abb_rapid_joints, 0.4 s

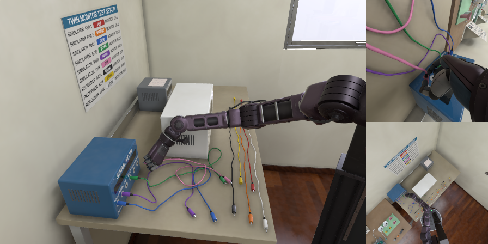R joints -33 51 52 64 82 -46 -115, 235 -717 53, 18 -75 -64, 83 46 -30, 3, tips 15 28 90, 16 48 92, 5 38 53, -9 35 47, -18 34 43. Torso joints 710. Base. Camera 739 -122 666, -67 -55 -49, -61 79 -4
MoveAbsJ [-32.9,50.8,52.0,64.3,81.7,-45.9,-115.4], vmax, fine, tool0;
g_MoveTo 2.8;
Set_thumb [14.9,27.5,90.2];
Set_index [16.2,48.4,92.0];
Set_middle [5.4,37.5,52.6];
Set_ring [-8.7,35.2,47.4];
Set_little [-18.1,34.5,42.9];
Set_torso [709.7];
Set_base [0.0,0.0,0.0];

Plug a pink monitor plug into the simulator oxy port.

MoveAbsJ [-29.9,51.9,50.0,60.1,82.6,-45.6,-118.2], vmax, fine, tool0;
g_MoveTo 0.0;
Set_thumb [16.1,38.4,85.3];
Set_index [17.3,38.4,85.9];
Set_middle [5.4,37.5,52.5];
Set_ring [-9.0,35.5,47.1];
Set_little [-17.9,34.6,42.6];
Set_base [-0.1,-0.1,0.0];
